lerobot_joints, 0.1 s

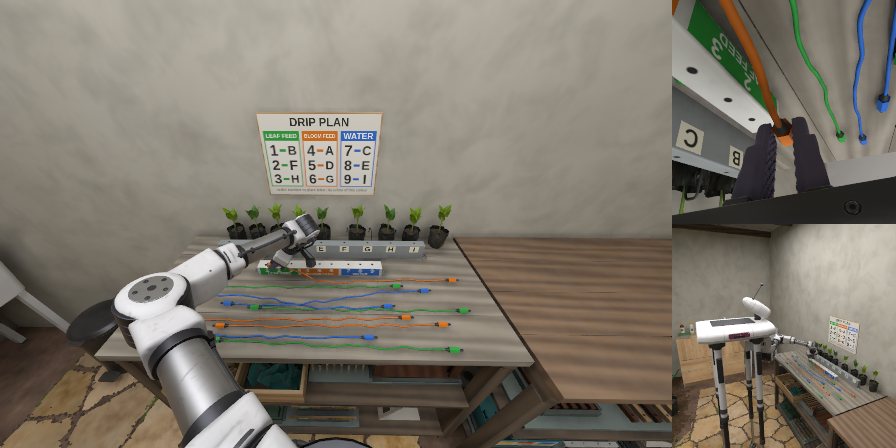R joints -56 95 100 94 -60 -94 60, 813 214 889, 18 57 -80, -98 20 -8, 15. Torso joints 625. Base. Head 0 34. Camera 258 0 1435, 83 0 -56, 0 -100 0
{"j1.pos": -55.7, "j2.pos": 94.6, "j3.pos": 99.7, "j4.pos": 94.4, "j5.pos": -59.8, "j6.pos": -93.9, "j7.pos": 60.4, "grip.pos": 13, "t1.pos": 625.1, "forward.pos": 0.0, "left.pos": 0.0, "turn_left.pos": 0.0, "pan.pos": 0.1, "tilt.pos": 34.4}

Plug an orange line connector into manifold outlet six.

{"j1.pos": -57.2, "j2.pos": 92.4, "j3.pos": 92.7, "j4.pos": 95.7, "j5.pos": -63.3, "j6.pos": -94.8, "j7.pos": 49.4, "grip.pos": 0, "t1.pos": 625.0, "forward.pos": 0.1, "left.pos": -0.2, "turn_left.pos": 0.0, "pan.pos": 0.2, "tilt.pos": 34.5}
